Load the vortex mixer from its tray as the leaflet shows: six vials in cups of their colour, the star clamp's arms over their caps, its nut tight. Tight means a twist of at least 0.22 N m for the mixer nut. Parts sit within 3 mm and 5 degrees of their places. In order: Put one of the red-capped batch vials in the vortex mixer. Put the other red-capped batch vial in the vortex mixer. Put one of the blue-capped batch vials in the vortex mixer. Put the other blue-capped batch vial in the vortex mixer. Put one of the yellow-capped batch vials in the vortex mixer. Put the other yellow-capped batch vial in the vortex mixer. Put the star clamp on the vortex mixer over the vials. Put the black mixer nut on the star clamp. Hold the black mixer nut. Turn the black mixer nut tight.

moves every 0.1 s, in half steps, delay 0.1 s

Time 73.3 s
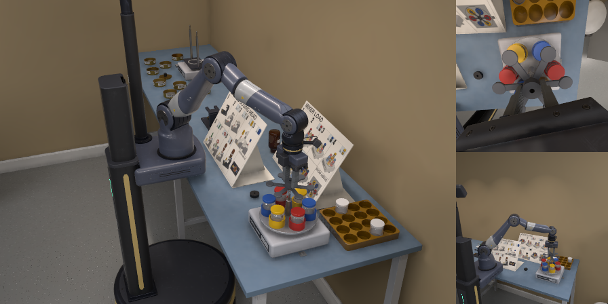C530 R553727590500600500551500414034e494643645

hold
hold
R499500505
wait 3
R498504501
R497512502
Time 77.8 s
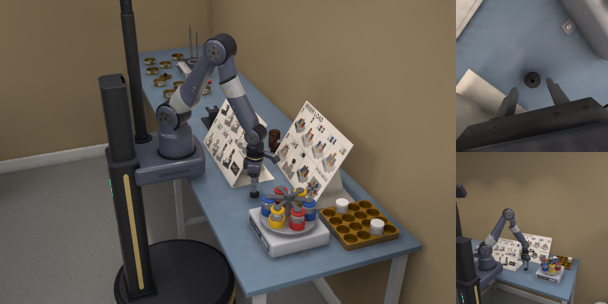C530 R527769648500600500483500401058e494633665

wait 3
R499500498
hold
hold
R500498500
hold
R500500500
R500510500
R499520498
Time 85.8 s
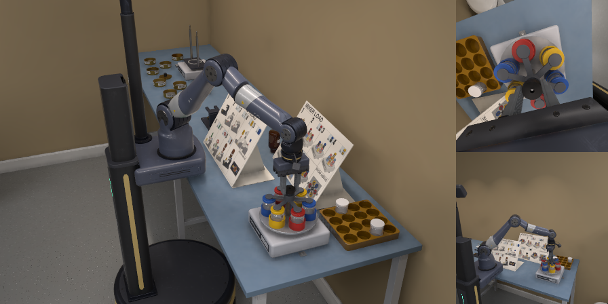C530 R553735591500600500401500488037e495644644

R499500503499620503500
R499500503499620503500
R499500503499616503500
R499500503501618502500
R499500503501618502500
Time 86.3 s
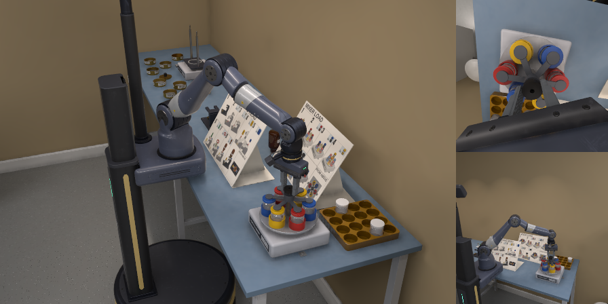C530 R553735591500600500446500584037e495644644

R499500503501616502500
R499500503501608502512
R501500502500570500500
R503498501500514500500
R500498500500454500500
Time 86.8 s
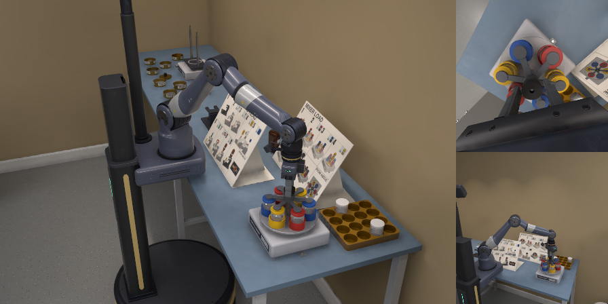C530 R553735591500600500526500596049e495644644

R498498501500406500500
R498498501500384500500
R499498503502382499500
R498500501502382499500
R498500501500382500500
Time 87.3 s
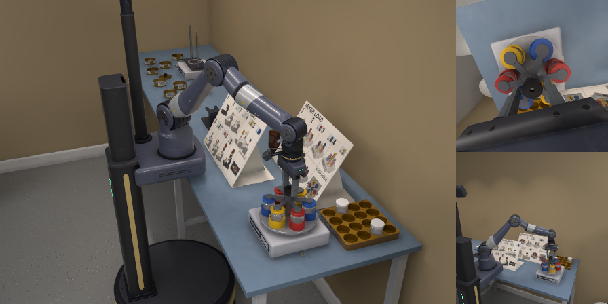C530 R553735591500600500441500581049e495644644

R498498501499382498500
R499498503501380497500
R498498501502384499500
R498498501500384500500
R498500501500382500500
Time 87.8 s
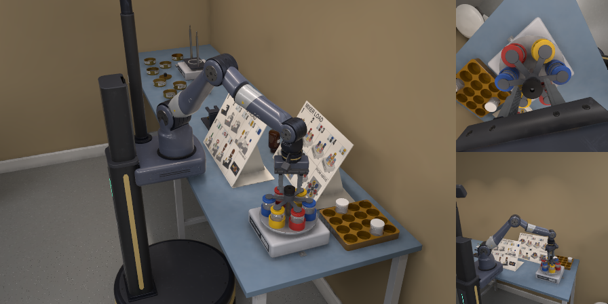C530 R553735591500600500402500482049e495644644

R498500501500380500500
R498498501500382500500
R499498503501382497500
R499498503501380497500
R498498501500384500500
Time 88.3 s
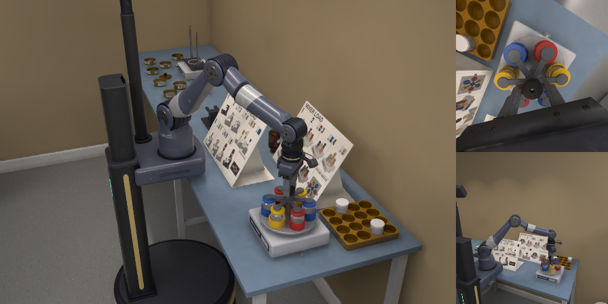C530 R553735591500600500474500403049e495644644

R498498501500384500500
R498500501500382500500
R498500501499384498500
R498498501501380497500
R498498501502382499500
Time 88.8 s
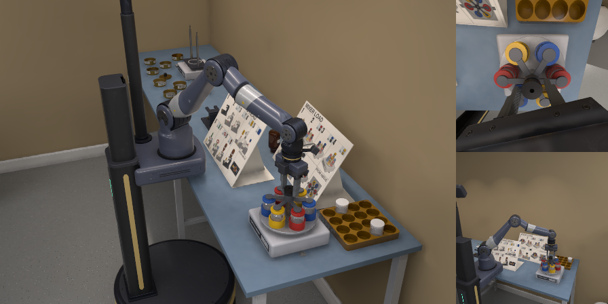C530 R553735591500600500583500444049e495644644

R500498500500384500500
R501500502499386498500
R499500503499390498483
R498500501500434500500
R498498501500476500500
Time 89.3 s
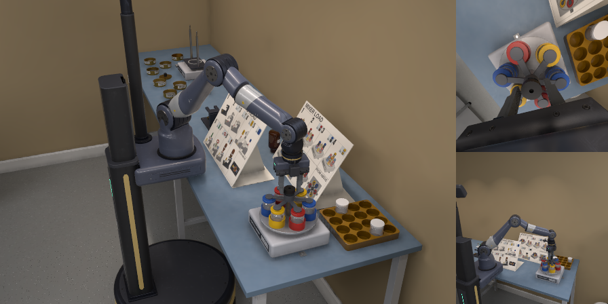C530 R553735591500600500595500532044e495644644

hold
hold
hold
R499498503500510500494
R499498503500550500500
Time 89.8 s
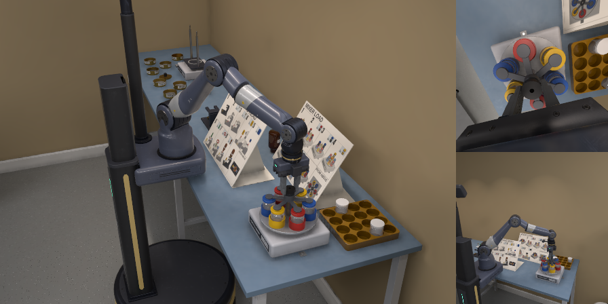C530 R553735591500600500596500529037e495644644

R499498503500594500500
R499498503500614500500
R499498503500618500500
R499498503498618501500
R499498503499618503500
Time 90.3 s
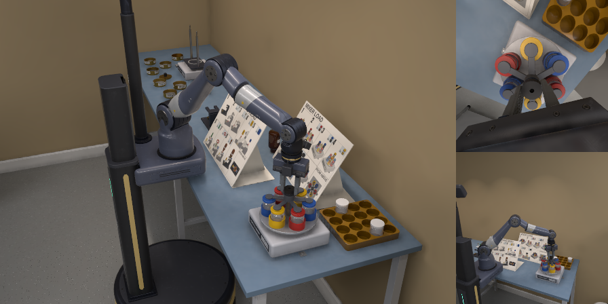C530 R553736591500600500579500438037e495644644

R501498502501618502500
R501498502500616500500
R501498502500618500500
R501498502501618502500
R501498502501616502500
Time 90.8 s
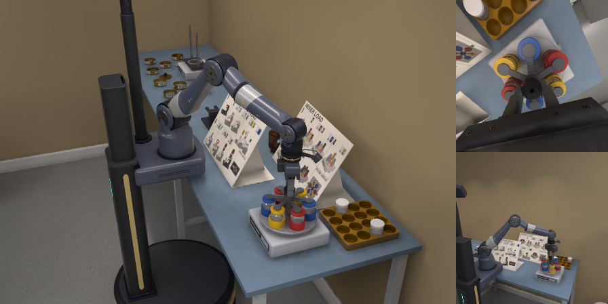C530 R553736591500600500478500402037e495644644

R501498502500618500500
R501498502500616500500
R500498500500616500500
R500498500498618501500
R500498500498618501500
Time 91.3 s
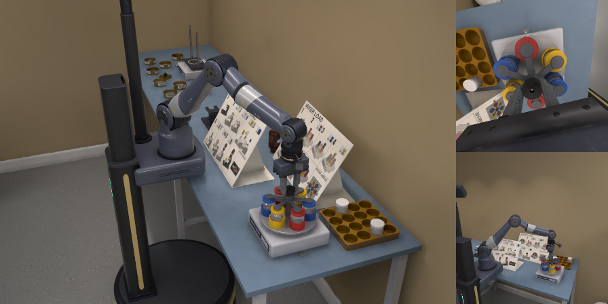C530 R553736591500600500403500476037e495644644

R500498500498618501500
R500498500499616503500
R500498500499620503500
R498498501499620503500
R498498501498616501500
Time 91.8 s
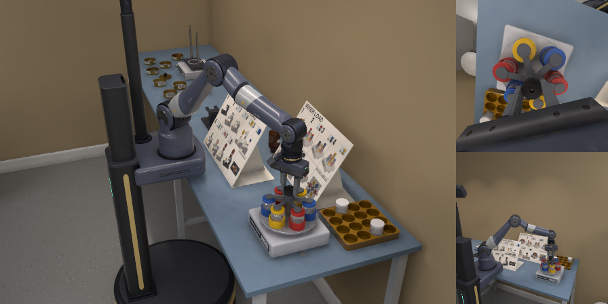C530 R553736591500600500437500577037e495644644

R498498501501618502500
R498498501501616502500
R498498501499610503500
R499498503500568500500
R499498503500522500500
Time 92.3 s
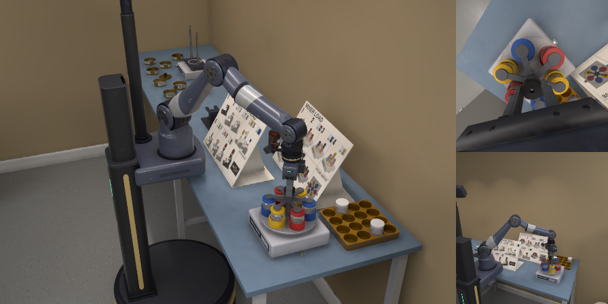C530 R553736591500600500527500596036e495644644

R499498503500504500500
hold
R498498501500500500512
hold
hold
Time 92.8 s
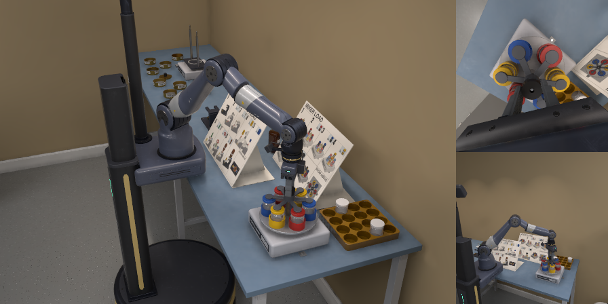C530 R553736591500600500529500596046e495644644

hold
R499498503500492500500
R499498503500450500500
R500498500500406500500
R500498500500388500500
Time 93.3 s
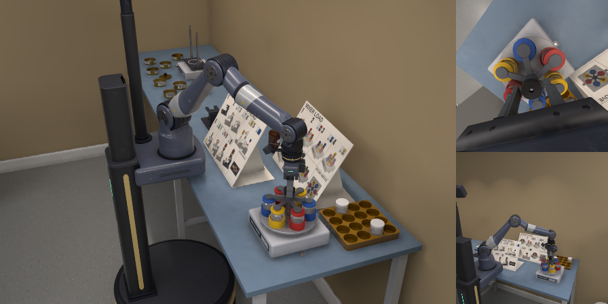C530 R553736591500600500492500600048e495644644

R498498501502382499500
R497498502502380499500
R498500501501384497500
R499500503501384497500
R498498501500382500500
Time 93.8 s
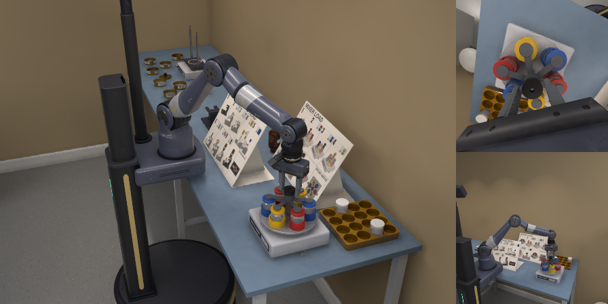C530 R553736591500600500407500538048e495644644

R498498501500380500500
R498498501500384500500
R498500501501382497500
R499498503501382497500
R498498501500380500500
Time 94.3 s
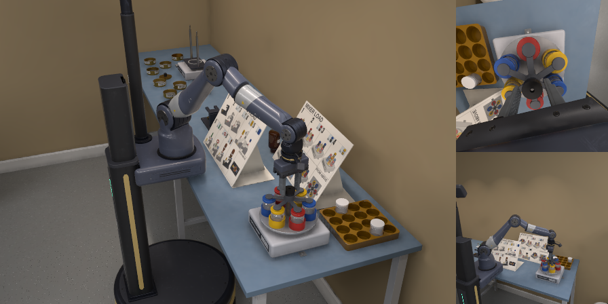C530 R553736591500600500427501432048e495644644

R500498500500384500500
R500500500500382500500
R498500501500382500500
R499498503502382499500
R499498503501384497500
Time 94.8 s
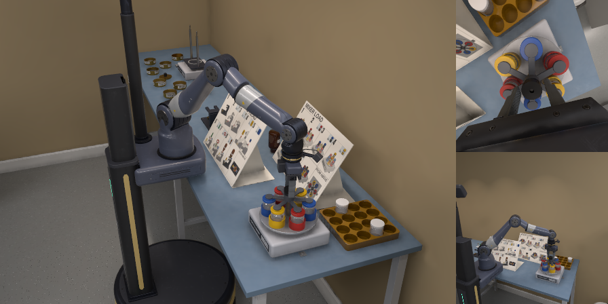C530 R553735591500600500528500404048e495645644

R498498501499382498500
R498498501500382500500
R498498501500380500500
R498500501501382497500
R498500501501384497500
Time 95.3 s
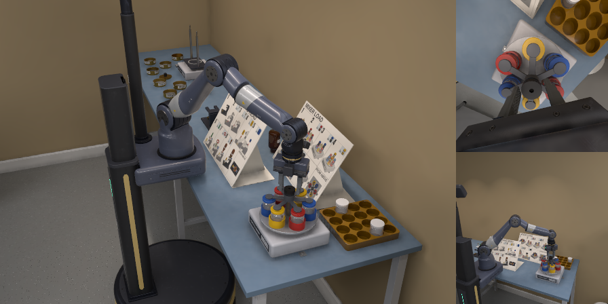C530 R553736591500600500599500484048e495644644

R498500501500390500483
R498500501500434500500
R499498503500476500500
hold
R499498503499508498500
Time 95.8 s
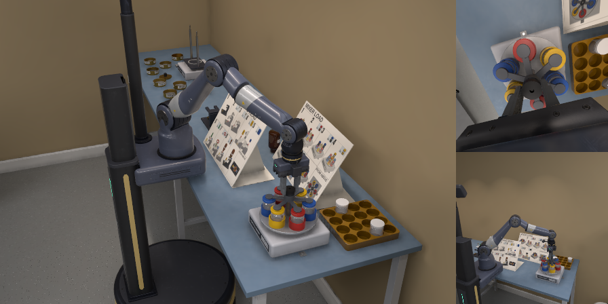C530 R553736591500600500593500537037e495645644

R499498503500550500494
R499498503500596500500
R499498503500616500500
R499498503500616500500
R499498503498618501500
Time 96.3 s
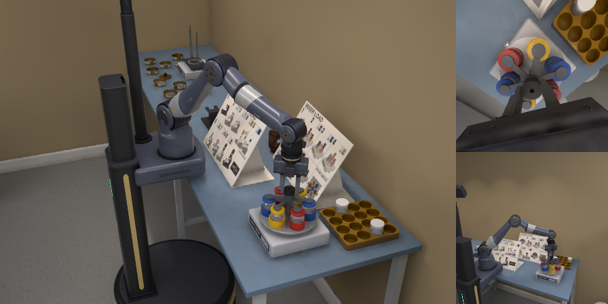C530 R553736591500600500590500457037e495644644

R499498503501618502500
R501498502501616502500
R501498502501618502500
R501498502501620502500
R501498502500616500500
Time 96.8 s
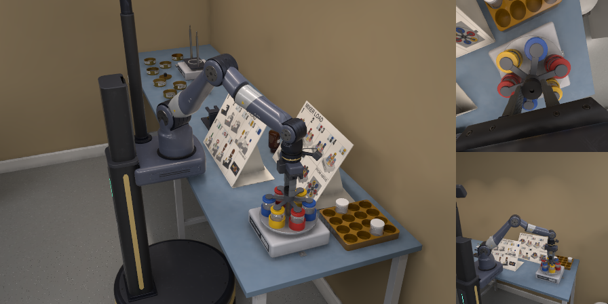C530 R553736591500600500501500400037e495644644

R501498502500618500500
R501498502500618500500
R501498502500618500500
R500498500501618502500
R500498500501616502500
